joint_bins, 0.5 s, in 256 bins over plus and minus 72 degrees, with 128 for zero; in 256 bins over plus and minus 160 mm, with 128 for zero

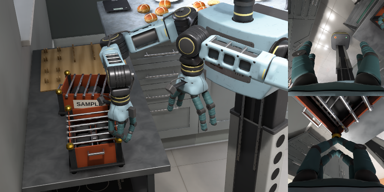R joints 71 35 -71 100 -105 100 45, 472 -120 134, 1 0 -100, -96 -28 -1, 0, tips 19 -2 129, 19 11 131, -19 6 130, -19 -7 130. L joints 111 40 -88 111 -69 98 -16, 396 110 296, 0 0 -100, 0 -100 0, 112, tips 19 66 131, 19 -66 131, -19 -66 131, -19 66 131. Torso joints 792. Base. Camera 1124 804 960, -54 -67 -51, -76 65 -4

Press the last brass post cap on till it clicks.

128 128 128 127 128 128 127 1 128 128 128 128 127 128 128 127 128 128 129 128 128 128 128 127 128 128 127 255 128 128 128 128 128 128 128 128 128 128 128 128 127 128 128 128
